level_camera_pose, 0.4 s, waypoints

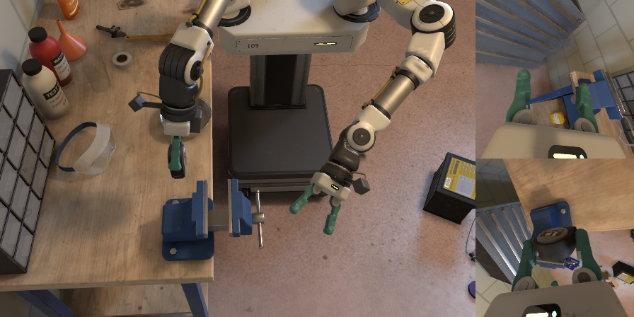R -141 778 527, -13 92 -37, -4 37 93, 61. L 136 868 422, -51 37 -77, -82 -46 33, 72. Camera 1710, -2 83 55, 100 2 0
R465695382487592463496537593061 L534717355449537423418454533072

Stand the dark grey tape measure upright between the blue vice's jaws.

R485696361487592462496538592038
